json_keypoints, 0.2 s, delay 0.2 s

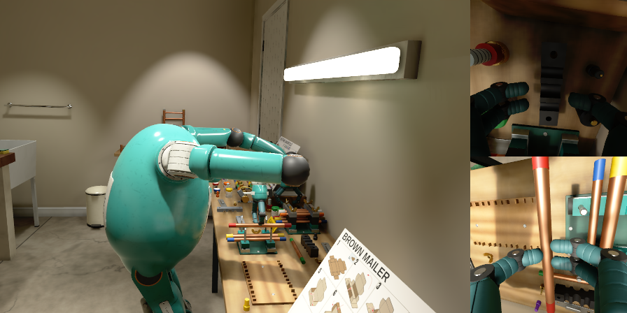R 313 -142 121, -4 -26 -97, 15 95 -26, 9, tips 0 -15 130, 12 10 131, -12 10 131. L 604 277 47, -1 1 -100, 100 -6 -1, 46, tips 0 32 130, 12 -31 131, -12 -31 131. Base. Camera -98 -1307 607, 25 95 -19, 97 -25 3
{"right": {"points": [318.4, -110.8, 237.3, 311.3, -155.5, 125.2, 315.6, -128.3, 117.7], "thumb": [0.0, -15.3, 130.0], "index": [11.5, 10.3, 131.2], "middle": [-11.5, 10.4, 130.9]}, "left": {"points": [604.9, 275.4, 167.0, 637.0, 274.4, 46.7, 570.9, 278.6, 47.3], "thumb": [0.0, 32.2, 129.6], "index": [11.5, -30.9, 131.0], "middle": [-11.5, -31.2, 131.0]}, "base": [0.0, 0.0, 0.000]}

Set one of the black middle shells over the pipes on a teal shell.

{"right": {"points": [335.5, 8.2, 226.3, 325.9, -55.5, 124.6, 328.5, -37.9, 115.3], "thumb": [0.0, -6.3, 125.0], "index": [11.5, 2.3, 127.2], "middle": [-11.5, 3.4, 126.9]}, "left": {"points": [605.0, 276.1, 166.8, 637.5, 274.9, 46.6, 570.8, 279.2, 47.1], "thumb": [0.0, 32.3, 129.5], "index": [11.5, -31.5, 130.8], "middle": [-11.5, -31.3, 130.9]}, "base": [-0.1, -0.1, 0.000]}
